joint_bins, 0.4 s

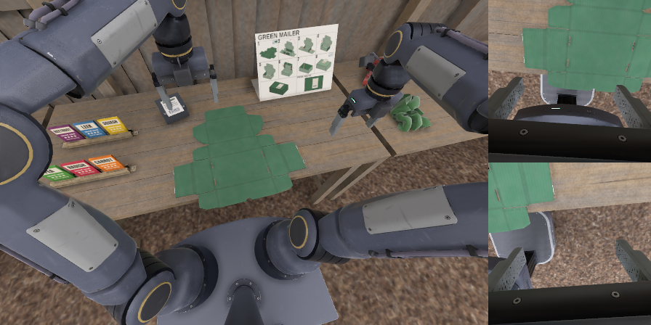R joints 18 -7 -4 100 -19 80 -19, 313 -407 283, 0 0 -100, 0 -100 0, 110. L joints -38 29 -3 68 -15 95 36, 444 26 355, 0 0 -100, 0 -100 0, 110. Torso joints 491. Base. Head -14 60. Camera 38 -16 688, 49 -12 -86, -24 -97 0

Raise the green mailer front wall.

127 129 129 128 128 128 129 255 129 128 128 128 128 128 127 255 128 90 68 128 128 128
